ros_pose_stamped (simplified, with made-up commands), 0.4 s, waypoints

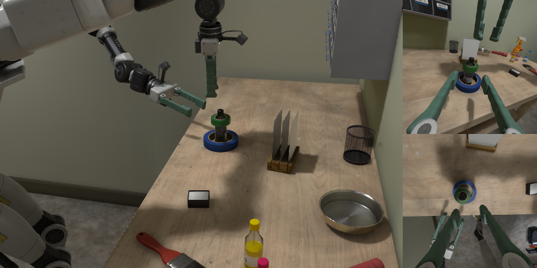R 647 -172 203, 0 0 -100, -45 -89 0, 50. L 626 -69 102, 51 -84 -18, -86 -51 -1, 60. Camera 202 -1286 670, 30 83 -46, 93 -36 -3
right_pose: {position: {x: 0.6471, y: -0.1720, z: 0.2025}, orientation: {x: -0.972, y: 0.233, z: 0.000, w: 0.001}}
right_gripper: {position: 0.0504}
left_pose: {position: {x: 0.6255, y: -0.0689, z: 0.1024}, orientation: {x: 0.668, y: -0.382, z: 0.557, w: 0.313}}
left_gripper: {position: 0.0602}

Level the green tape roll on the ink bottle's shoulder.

right_pose: {position: {x: 0.6452, y: -0.1717, z: 0.2003}, orientation: {x: -0.972, y: 0.233, z: 0.003, w: -0.001}}
left_pose: {position: {x: 0.6238, y: -0.0689, z: 0.1002}, orientation: {x: 0.668, y: -0.383, z: 0.555, w: 0.314}}
